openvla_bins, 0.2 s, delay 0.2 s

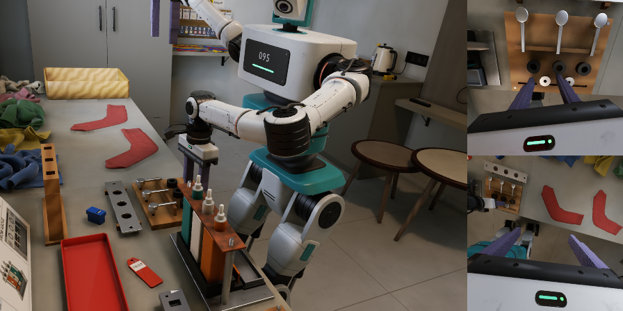R -217 -371 1213, -10 91 40, -54 -39 75, 128. L -111 111 1101, -11 91 40, -60 -38 71, 58. Base. Camera 1362, 10 -91 -40

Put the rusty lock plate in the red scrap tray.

128 128 128 128 128 128 255 129 121 125 128 128 128 115 128 128 128
